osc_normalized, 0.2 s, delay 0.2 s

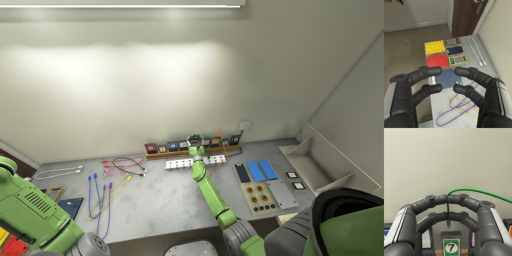R 668 -112 188, 99 -3 14, -3 -100 -2, 0, tips 18 -6 131, 18 5 131, -18 8 131, -18 -7 131. L 357 592 328, 16 62 -77, 97 -26 0, 20, tips 18 18 131, 18 -18 130, -18 -18 130, -18 18 130. Base. Camera 114 -11 802, 71 -11 -69, -15 -99 0

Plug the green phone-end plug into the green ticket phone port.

[0.006, -0.004, -0.008, -0.002, 0.036, 0.000, 1.00, 0.000, 0.000, 0.000, 0.000, 0.000, 0.000, 0.000, 0.000, 0.000, 0.000, 0.000, 0.000, 0.000, 0.000, 0.000, 0.000, 0.000, 0.000, 0.69, 0.000, 0.000, 0.000, 0.000, 0.000, 0.000, 0.000, 0.000, 0.000, 0.000, 0.000, 0.000, 0.000, 0.000, 0.000]
